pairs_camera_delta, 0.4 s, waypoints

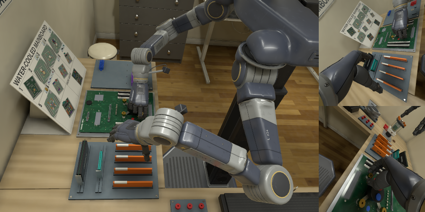R -73 29 1055, -10 69 72, 3 72 -69, 14, tips 15 33 124, 24 62 126, 6 62 126, -10 40 66, -21 39 60. L -80 122 755, -10 69 72, 75 53 -40, 96, tips 15 12 123, 21 -106 124, 4 -106 125, -13 -107 122, -28 -104 102. Base. Camera 825, 10 -69 -72

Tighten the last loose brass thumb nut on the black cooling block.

R: position x=+0 y=+0 z=+0 rotation rx=+0.0 ry=+0.9 rz=+0.9 grip=-4 thumb thumb_x=+0 thumb_y=+5 thumb_z=+0 index index_x=+0 index_y=+2 index_z=+0 middle middle_x=+0 middle_y=+0 middle_z=-1 ring ring_x=+0 ring_y=+0 ring_z=+0 little little_x=+0 little_y=+1 little_z=+0 | L: position x=+0 y=+0 z=+0 rotation rx=-0.1 ry=+0.0 rz=+0.0 | base forward=+0 left=+0 turn_left=+0.0
